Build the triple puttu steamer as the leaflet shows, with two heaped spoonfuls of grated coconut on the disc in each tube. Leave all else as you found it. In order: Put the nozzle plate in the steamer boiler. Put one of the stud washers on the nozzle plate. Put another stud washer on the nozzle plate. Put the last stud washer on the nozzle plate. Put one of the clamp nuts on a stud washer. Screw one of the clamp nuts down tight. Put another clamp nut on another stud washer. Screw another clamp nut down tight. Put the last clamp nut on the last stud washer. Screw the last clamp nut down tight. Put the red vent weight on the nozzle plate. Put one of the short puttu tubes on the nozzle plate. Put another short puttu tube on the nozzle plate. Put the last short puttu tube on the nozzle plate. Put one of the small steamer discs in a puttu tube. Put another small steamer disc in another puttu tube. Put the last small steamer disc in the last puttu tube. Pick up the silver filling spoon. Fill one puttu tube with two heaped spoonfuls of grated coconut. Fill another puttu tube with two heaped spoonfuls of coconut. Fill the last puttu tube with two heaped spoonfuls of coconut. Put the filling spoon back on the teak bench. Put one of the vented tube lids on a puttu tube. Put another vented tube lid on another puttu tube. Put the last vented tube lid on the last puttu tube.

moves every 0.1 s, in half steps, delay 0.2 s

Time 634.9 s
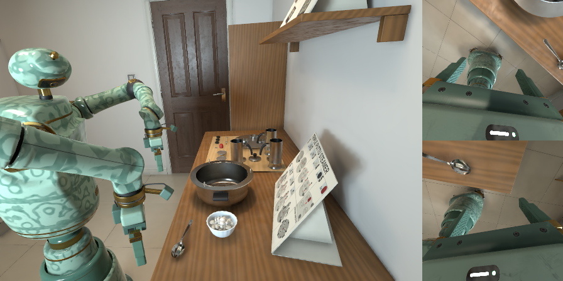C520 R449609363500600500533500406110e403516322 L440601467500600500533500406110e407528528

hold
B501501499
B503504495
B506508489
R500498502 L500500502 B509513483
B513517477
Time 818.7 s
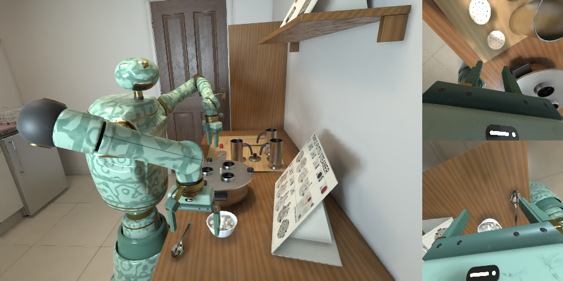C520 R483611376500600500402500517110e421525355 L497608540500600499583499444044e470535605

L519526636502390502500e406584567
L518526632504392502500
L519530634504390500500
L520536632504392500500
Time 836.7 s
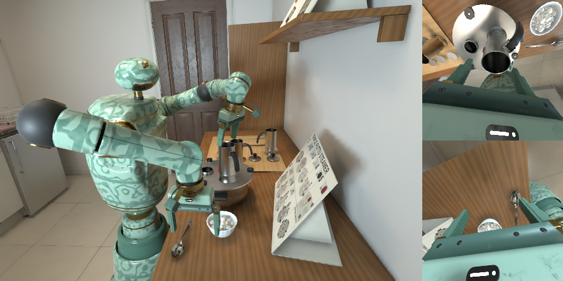C520 R482611375500600500402500517110e421525355 L512574462482597516433500425085e495532522

L529508635490584495500e513492645
L528516633490584497500e501502644
L528526633490584499500
L526534630488584501500
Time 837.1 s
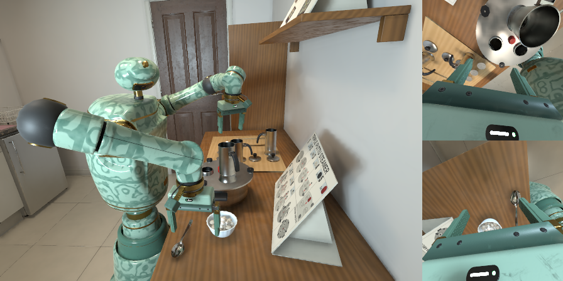C520 R482611376500600500402500517110e421525355 L519574492497599514402500482085e498530552

L524544626488584501500
L523552620490582503500
L520568608492580503500
L515578591492574505500
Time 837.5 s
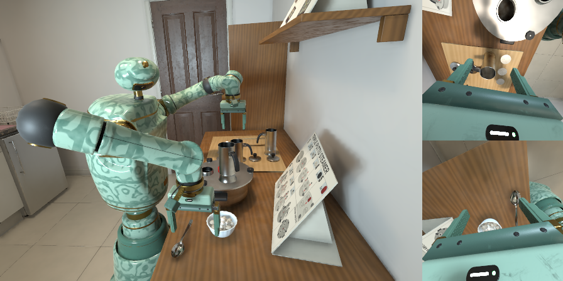C520 R483611376500600500401500517110e421525355 L524583519502600505409500542085e492537580

L509572561494556506500
L504554530498534502500
L501530510500516500500
hold
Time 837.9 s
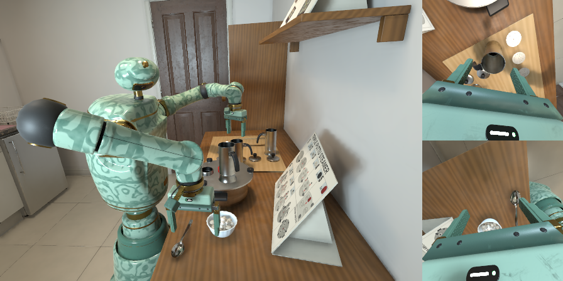C520 R483611376500600500402500517110e421525355 L526597532500600499433500574085e487545593

hold
hold
hold
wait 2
L500520500
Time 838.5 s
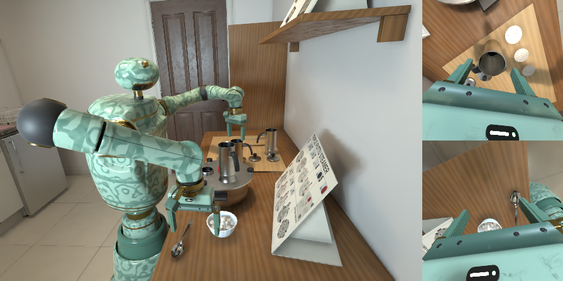C520 R483611376500600500401500517110e421525355 L527599533500600500436500577085e486546593

L502538502
L502542502
L502534500
L500520500
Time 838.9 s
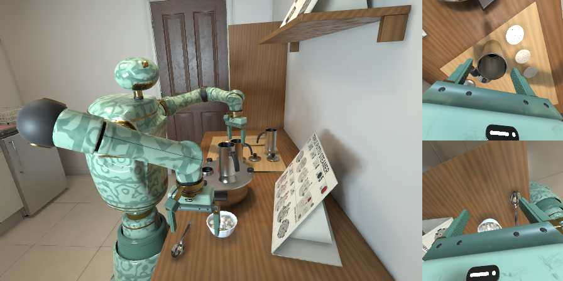C520 R483611376500600500401500517110e421525355 L527605533500600500436500576085e487549593

L498510500
hold
hold
L500498500500500500460
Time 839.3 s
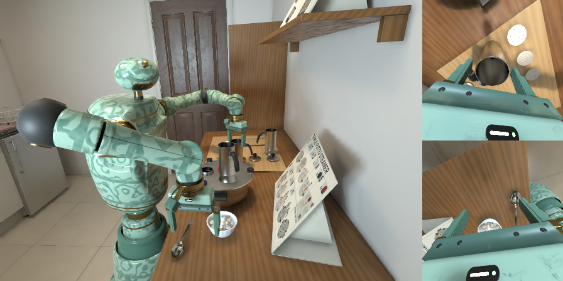C520 R483611376500600500401500517110e421525355 L527609533500600500436500576085e487551593

L500498500500500500460
L500498500500500500460
L500500500500500500490
L498500500500500500490
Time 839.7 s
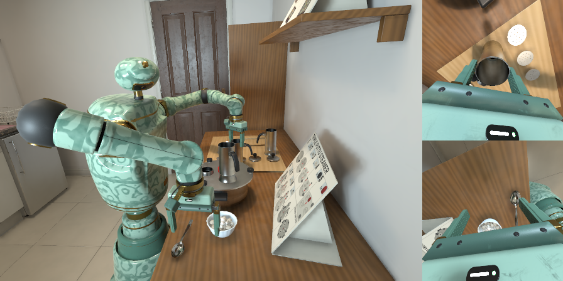C520 R483611376500600500401500517110e421525355 L527608533500600500435500576067e487551593

L498500500500500500490
hold
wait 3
L500484500
L498466500500506500500
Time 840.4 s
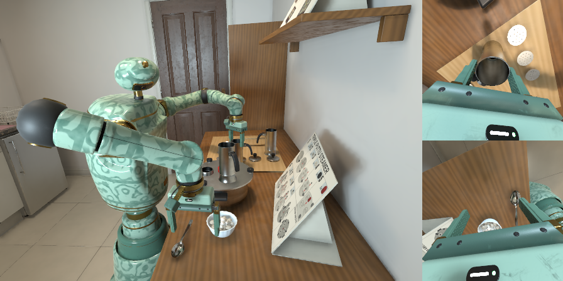C520 R483611376500600500402500517110e421525355 L527608533500600500435500576067e487551593

L493442491500530500500
L486424479500556498500
L477412462500580498500
L468410449500596500500
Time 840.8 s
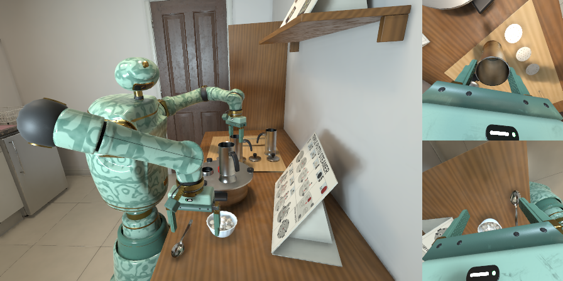C520 R483611376500600500402500517110e421525355 L525595530500600500460500592067e487544592

L463416439500600500500
L457424430498602500500
L454432426498602500500
L452436422500600500500
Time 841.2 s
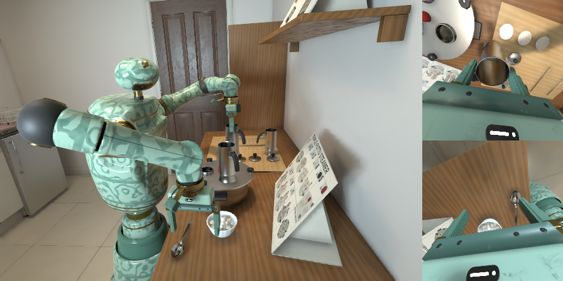C520 R483611376500600500402500517110e421525355 L517578516500600500533500595067e489532583

L450442418500600500500
L449448416498600500500
L449456414498602500500
L447464412498602500500
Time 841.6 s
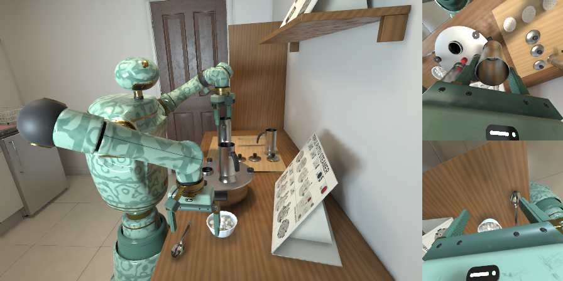C520 R483611376500600500402500517110e421525355 L508568501500600500584500555067e490522570

L445476409498602500500
L443492409498602500500
L448520418498596500500
L457546432498588500500
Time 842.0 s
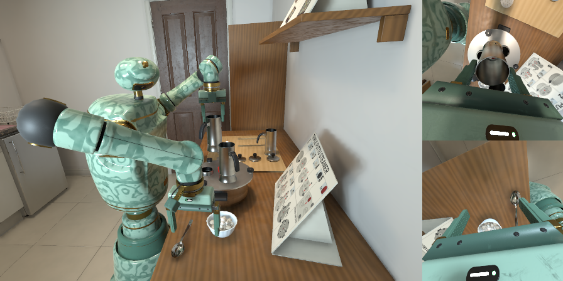C520 R483611376500600500401500517110e421525355 L496562481500600500599500483067e491516553

L473554458498566500500
L488550479498544500500
L495530492498522500500
hold
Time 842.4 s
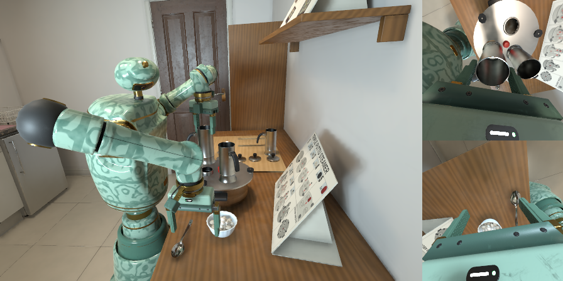C520 R483611376500600500401500517110e421525355 L490574471500600500576500435067e494521543

hold
hold
hold
L496514500
L492530497
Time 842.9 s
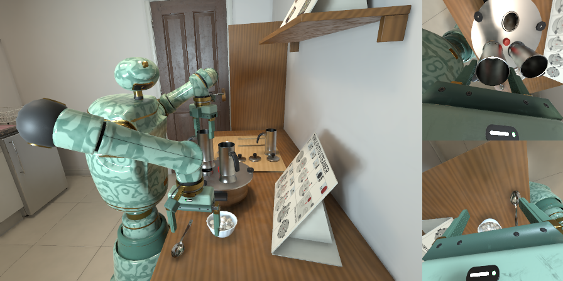C520 R483611376500600500402500517110e421525355 L490574471500600499576499435067e494522543

L494536498
L496534498
L498532500
L498536502
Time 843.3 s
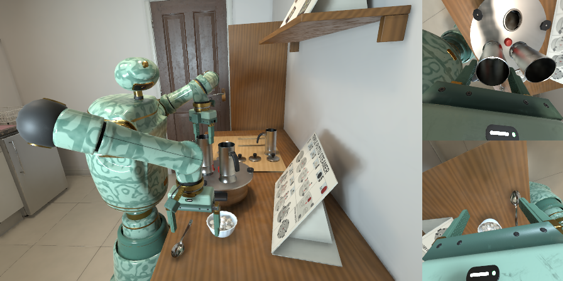C520 R482611376500600500402500517110e421525355 L489580469500600499576499434068e496525542

L502534506
hold
hold
L500506502
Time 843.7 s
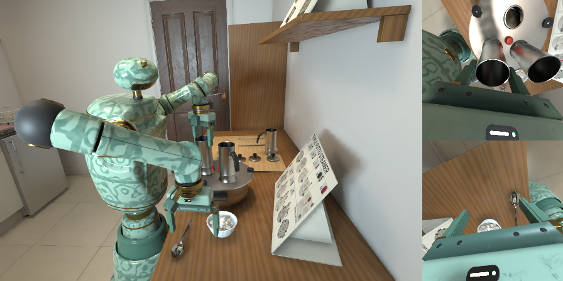C520 R483611376500600500401500517110e421525355 L489584470500600499576499435068e497527542

L496506498502500500511
hold
hold
hold
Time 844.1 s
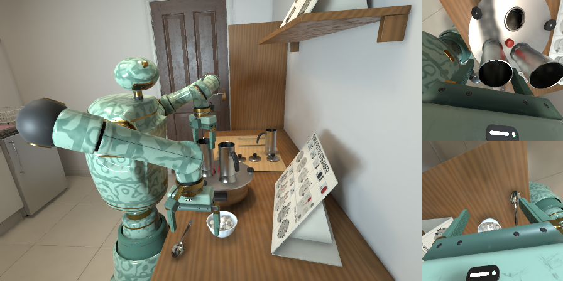C520 R482611376500600500401500517110e421525355 L489584470501600499576499435079e497527542

hold
hold
L498504502502502502460
L498504502502502502460
L498504502502500502460
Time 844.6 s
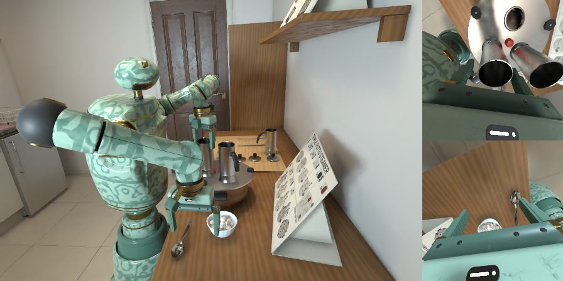C520 R482611376500600500402500517110e421525355 L489584470501600499576498435079e497527542

L500504500502500502490
L500504500502500500490
L500504500500500500490
hold
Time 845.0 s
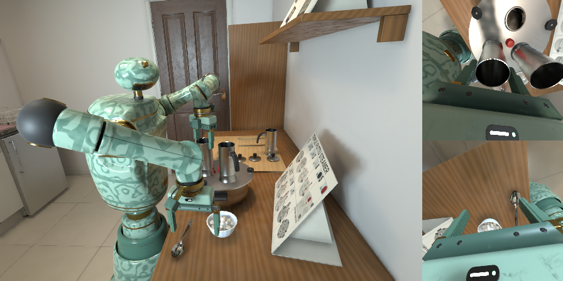C520 R482611376500600500401500517110e421525355 L489585470500600499576500434067e497527542

hold
hold
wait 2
L502500502498510504500
L504498506494520506500
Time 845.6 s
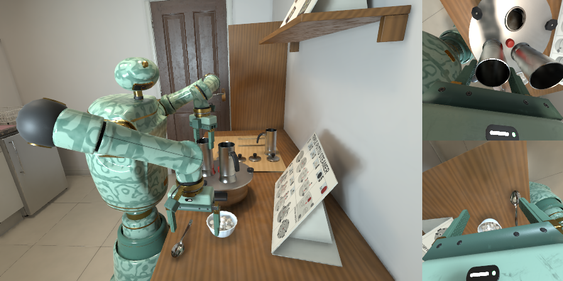C520 R482611376500600500401500517110e421525355 L489585470500600499576500435067e497527542

L504502506494518506500
L502508504
L500508502
hold
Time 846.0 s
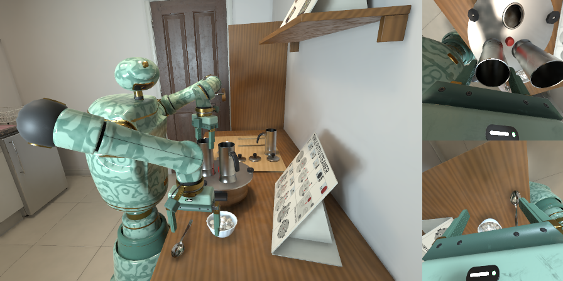C520 R482611376500600500402500517110e421525355 L489585471496600496568499427067e498529545

hold
hold
L502508500500500500512
hold
hold
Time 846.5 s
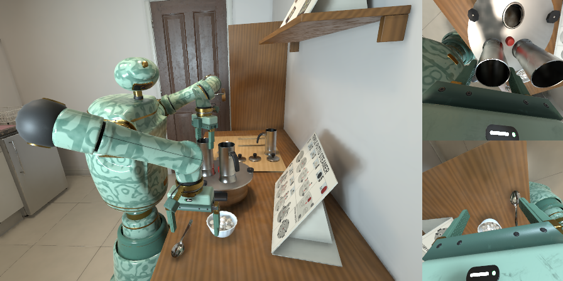C520 R482611376500600500402500517110e421525355 L489585471496600496568499427067e498529545

hold
hold
hold
hold
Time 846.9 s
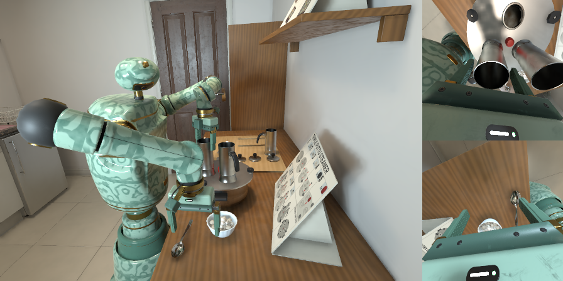C520 R483611376500600500401500517110e421525355 L490586471496600496568500427079e498530545

L500464502
L502432506500498502505
L520432526498486504500
L544454552496470504500
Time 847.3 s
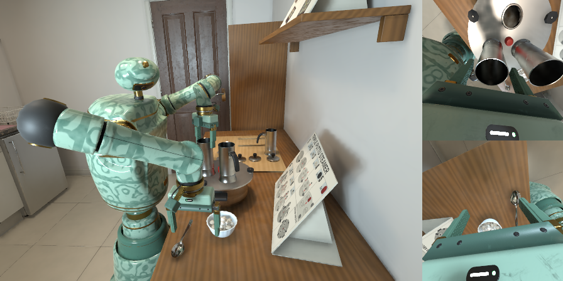C520 R482611376500600500401500517110e421525355 L490577472496600496569500428084e497526546

L568478576492460505500
L581496591491454507500
L585508595489452507500
L585514595490450505500
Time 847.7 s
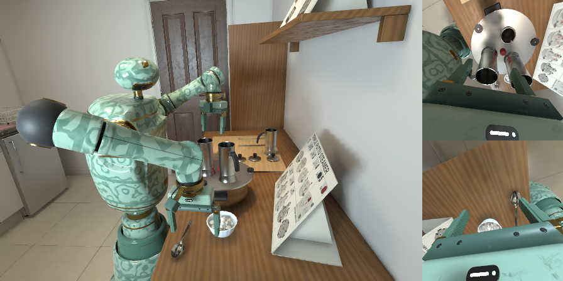C520 R483611376500600500401500517110e421525355 L503573486494599489585500448084e495527563

L585520593490452503500
L587520593490452501500
L589524593490452501500
L587524591490450501500
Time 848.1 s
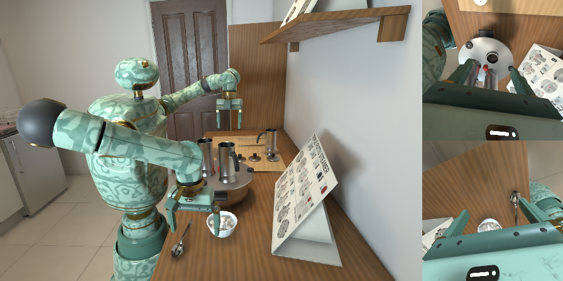C520 R483611376500600500402500517110e421525355 L524578509497597477599500486084e491534581

L587526591490452499500
L587528591490452497500
L587530591488452497500
L589530593488452495500
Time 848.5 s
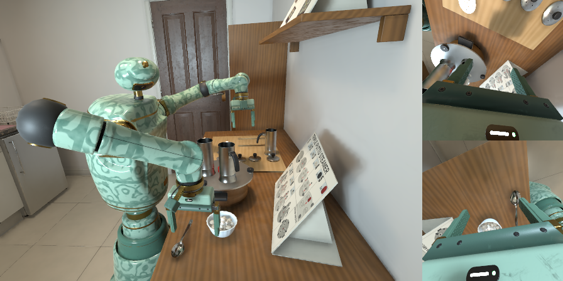C520 R483611376500600500402500517110e421525355 L542584529506595470598501522084e486542592

L589530591490452495500
L589530591491452493500
L591532594491450493500
L589532593491450491500
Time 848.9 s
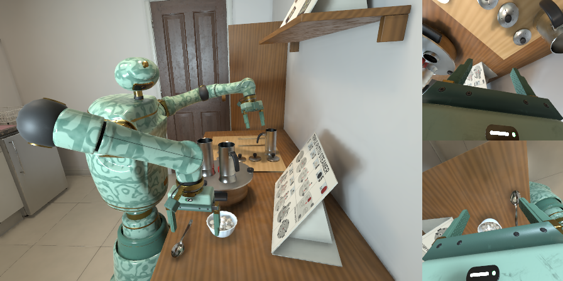C520 R483611376500600500402500517110e421525355 L558590546518593467586501551084e484548596

L587532591493452491500
L582532585493456491500
L563526563497468492500
L543520542498482494500
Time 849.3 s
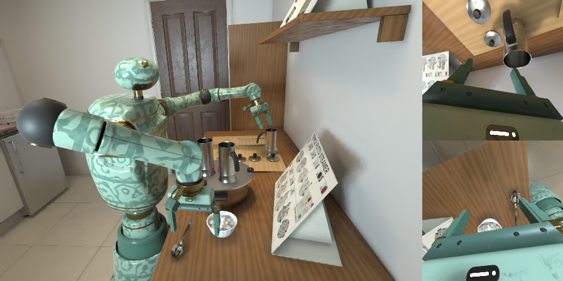C520 R483611376500600500401500517110e421525355 L576597566534589470564502577084e487554594

L521510518
L508502505500498498500
hold
hold
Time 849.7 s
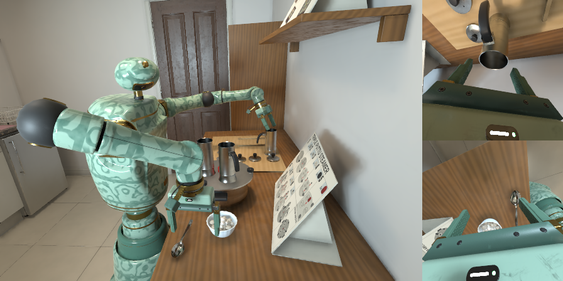C520 R483611376500600500401500517110e421525355 L582600572538588473557501582084e489556591

hold
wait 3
L500498498
hold
hold
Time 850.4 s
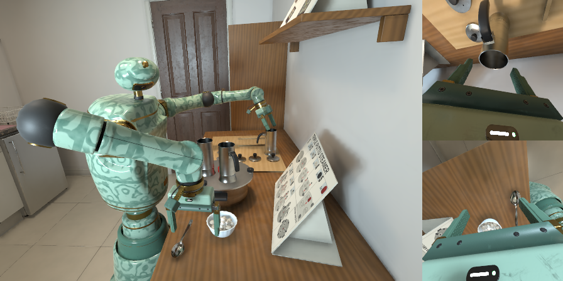C520 R483611376500600500402500517110e421525355 L582600572538588473557501582084e489555591

hold
L498518500
L496536502
L498540502
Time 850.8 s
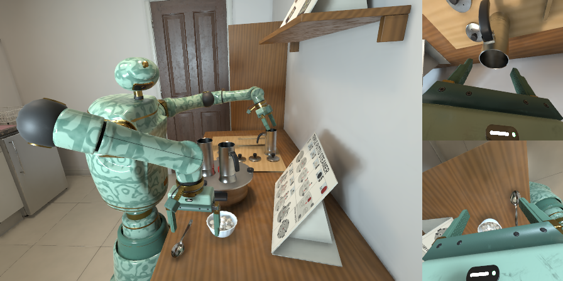C520 R483611376500600500401500517110e421525355 L582601572538588473557501582084e489556591

L500530502
L498518500
L498508500
hold
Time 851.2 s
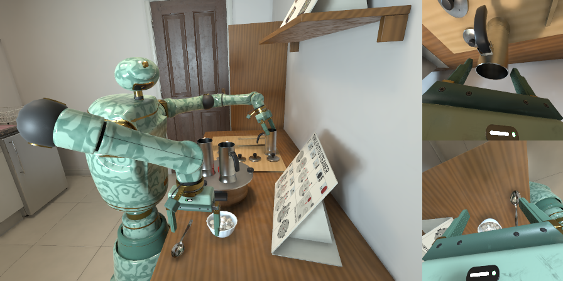C520 R483611376500600500402500517110e421525355 L582608572538588473557501582084e489559592

hold
L500500500500500500460
L498500500500500500460
L498498500500500500460
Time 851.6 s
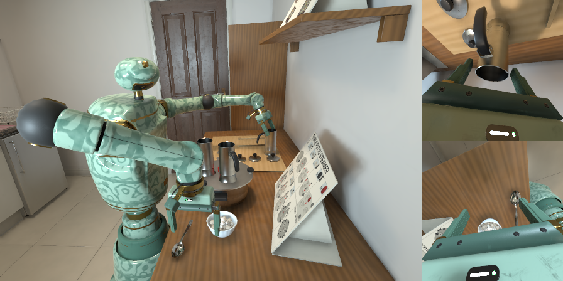C520 R483611376500600500401500517110e421525355 L582608572538588473557501582083e489560592

L498498500500500500490
L500498500500500500490
L500498500500500500490
hold
hold
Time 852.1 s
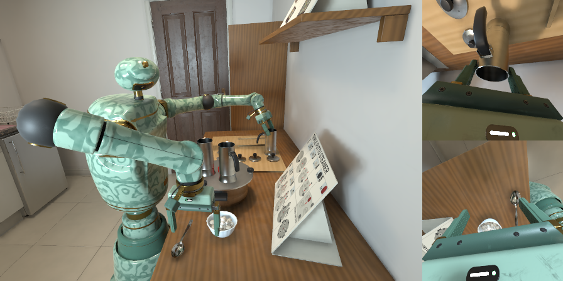C520 R483611376500600500401500517110e421525355 L582608572538588473557501582067e489560592

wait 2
L498482500
L492466499500502500500
L464450501500516500500
L430440502500534498500
L394440500500548500500
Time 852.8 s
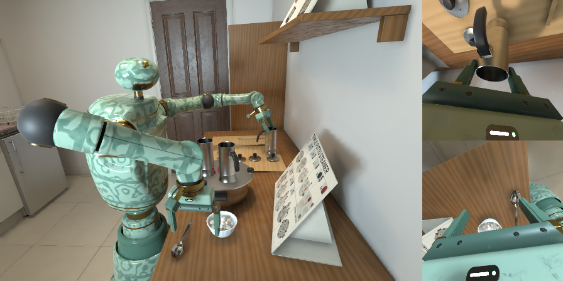C520 R483611376500600500402500517110e421525355 L579603572537588471561500579067e487557594

L374448492500556500500
L365452479498558502500
L364454471498560502500
L365458459500562502500
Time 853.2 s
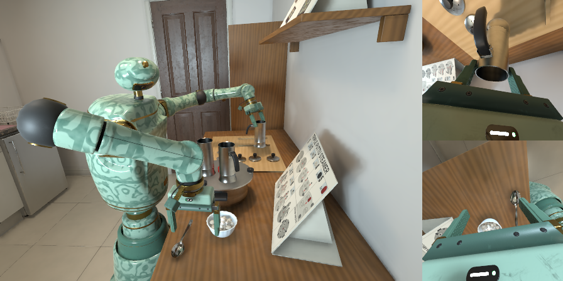C520 R483611376500600500402500517110e421525355 L555592570525588460585499552067e472553608

L368460447500562502500
L377462434500560502500
L388464421498560502500
L401466406498560502500e513480493
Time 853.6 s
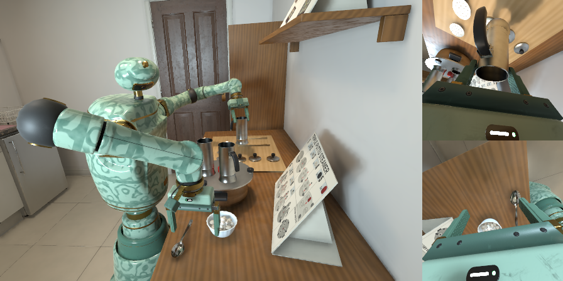C520 R483611376500600500402500517110e421525355 L531584561508588454599500516067e462552614

L412466393500560500500e534474477
L431470382500560500500e559472459
L450474376500560502500e579472440
L468478371500558502500e593470417
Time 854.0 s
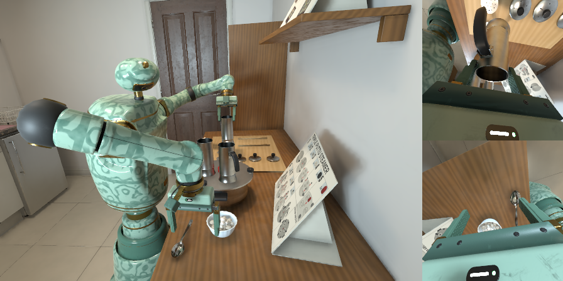C520 R483611376500600500402500517110e421525355 L512577541488588455596499473067e468547610

L484482368498558500500e597466395
L499486365498558500500
L508490368498556500500
L518498373498554500500
